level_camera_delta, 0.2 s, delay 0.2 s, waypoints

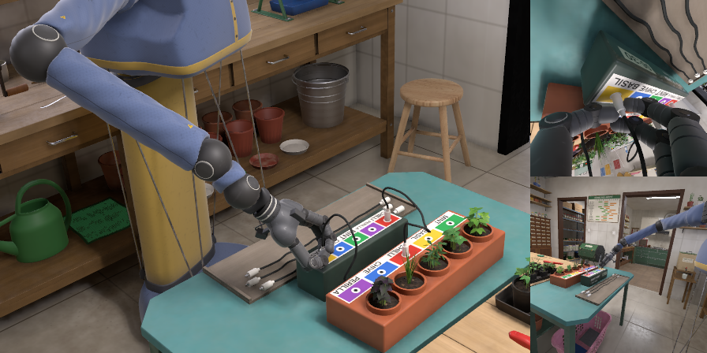R 76 994 1462, 68 72 12, 21 -35 91, 0, tips 0 -11 156, 15 15 160, -15 -1 155. Base. Camera 1878, -3 47 88, 100 7 0

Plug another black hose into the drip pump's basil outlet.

R499503501499500500500t500509494i500487495m500496498 B500500500
